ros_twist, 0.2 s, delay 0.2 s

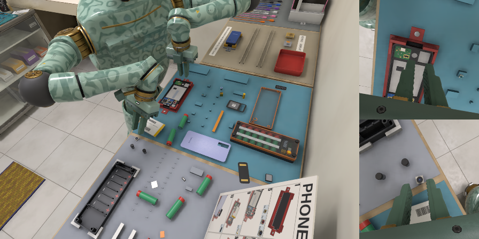R 476 -204 46, 11 -48 -87, -97 -22 0, 23. L 364 78 72, 1 0 -100, 87 49 1, 14. Base. Camera 941 -293 610, -56 31 -77, 57 81 -9

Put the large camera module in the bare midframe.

right_twist: {linear: {x: 0.000, y: -0.014, z: -0.022}, angular: {x: 0.00, y: 0.00, z: 0.00}}
right_gripper: {position: 0.023}
left_twist: {linear: {x: 0.000, y: 0.000, z: 0.000}, angular: {x: 0.00, y: 0.00, z: 0.00}}
left_gripper: {position: 0.014}
cmd_vel: {linear: {x: 0.000, y: 0.000}, angular: {z: 0.00}}
